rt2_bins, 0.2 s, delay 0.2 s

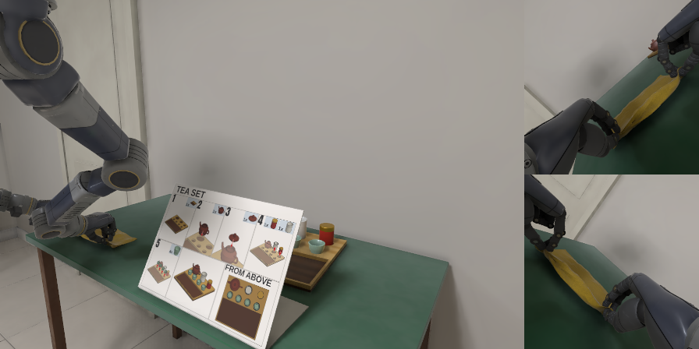R 454 83 33, 47 5 -88, 88 10 47, 0, tips 16 39 123, 24 52 125, 6 53 124, -10 43 56, -22 42 50. L 491 277 33, 42 -22 -88, -78 41 -47, 0, tips 16 -41 123, 24 -53 125, 6 -52 124, -10 -43 56, -22 -42 51. Base. Camera -260 -769 470, 89 39 -22, 41 -91 0

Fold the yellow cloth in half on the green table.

0 128 128 128 128 128 128 255 128 128 128 128 128 128 128 128 128 128 128 128 128 128 128 128 128 128 128 128 128 255 128 128 128 128 128 128 128 128 128 128 128 128 128 128 128 128 128 128
